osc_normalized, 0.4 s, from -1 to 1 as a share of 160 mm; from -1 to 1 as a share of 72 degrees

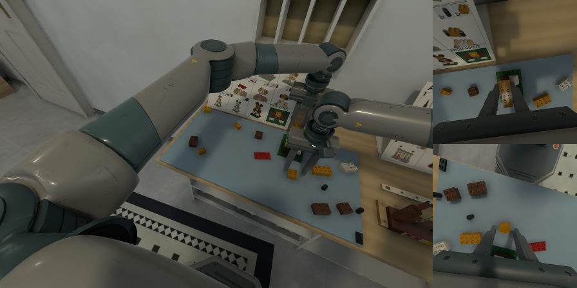R 556 -68 55, 0 0 -100, -12 99 0, 48. L 727 -29 103, 0 0 -100, 0 -100 0, 30. Camera 127 33 580, 59 29 -75, 43 -90 0

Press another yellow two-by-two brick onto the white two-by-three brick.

[0.003, 0.002, -0.104, 0.001, 0.002, 0.005, 0.24, -0.009, -0.004, -0.106, 0.000, 0.000, 0.000, 1.00]
